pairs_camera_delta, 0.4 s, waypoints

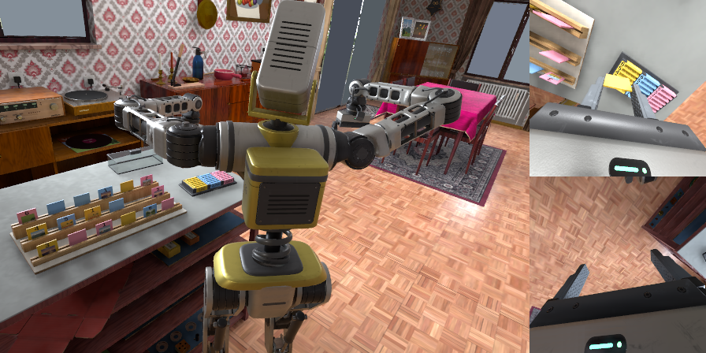R 307 -119 1242, -10 89 44, -98 -1 -21, 110. L -303 -83 1312, -16 92 36, 47 -25 85, 47. Base. Camera 684, 10 -89 -44

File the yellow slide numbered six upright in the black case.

R: position x=+0 y=+0 z=+0 | L: position x=+10 y=+11 z=+28 rotation rx=-2.1 ry=+14.4 rz=+7.8 grip=-5 | base forward=+0 left=+0 turn_left=+0.0
